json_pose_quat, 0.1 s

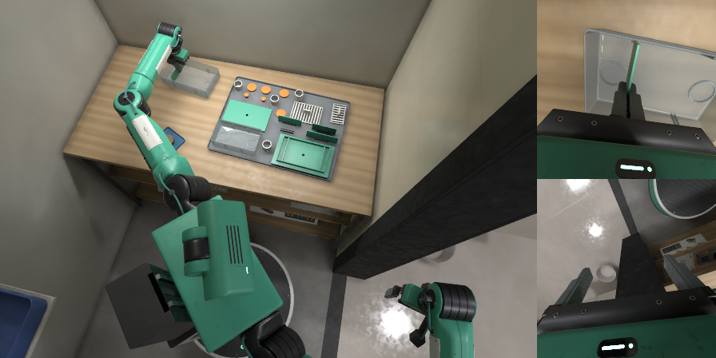R 434 -334 1092, 0 0 -100, -53 85 0, 110. L 289 934 861, -5 8 -100, 60 -80 -9, 2. Base. Camera 111 -166 2014, 19 34 -92, 85 -52 -1
{"right": {"position": [0.434, -0.334, 1.092], "rotation": [0.002, 0.278, -0.961, 0.000], "gripper": 0.110}, "left": {"position": [0.289, 0.934, 0.861], "rotation": [0.046, -0.947, -0.317, 0.013], "gripper": 0.002}, "base": [0.000, 0.000, 0.000]}

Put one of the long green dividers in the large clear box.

{"left": {"position": [0.288, 0.934, 0.861], "gripper": 0.000}}
